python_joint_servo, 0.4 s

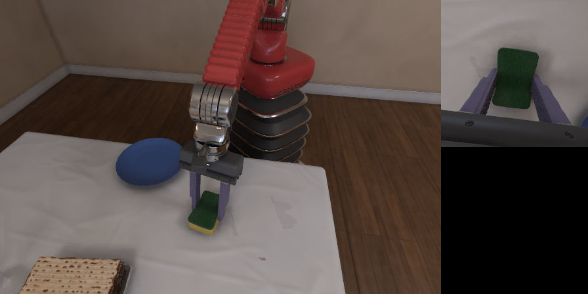R joints 52 60 53 -1 56 7, 512 -630 25, 9 -15 -98, -85 -53 0, 56. Camera 822 -805 550, -61 42 -67, 57 82 -1
arm.servo_j([0.901, 1.055, 0.933, -0.026, 0.972, 0.120])
arm.gripper.move(0.056)

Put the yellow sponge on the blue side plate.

arm.servo_j([0.870, 1.084, 0.888, -0.033, 0.990, 0.154])
arm.gripper.move(0.053)
